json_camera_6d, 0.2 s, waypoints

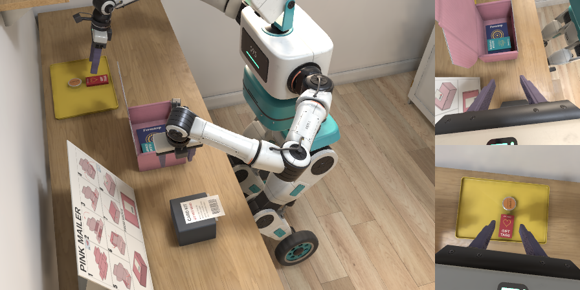R -475 -308 1844, -30 71 63, -24 -70 68, 68. L -122 42 1424, -12 38 92, 96 -20 21, 70. Base. Camera 1199, 1 -70 -72
{"right": {"position": [-0.475, -0.308, 1.844], "rotation": [-0.923, -0.058, -0.381, -0.235, -0.697, 0.677], "gripper": 0.068}, "left": {"position": [-0.122, 0.042, 1.424], "rotation": [-0.264, -0.901, 0.344, 0.957, -0.201, 0.208], "gripper": 0.070}, "base": [0.000, 0.000, 0.000]}

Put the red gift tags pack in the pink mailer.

{"right": {"position": [-0.475, -0.302, 1.850], "rotation": [-0.922, -0.060, -0.383, -0.235, -0.698, 0.676], "gripper": 0.068}, "left": {"position": [-0.123, 0.043, 1.424], "rotation": [-0.264, -0.901, 0.344, 0.957, -0.202, 0.207], "gripper": 0.070}, "base": [0.000, 0.000, 0.000]}
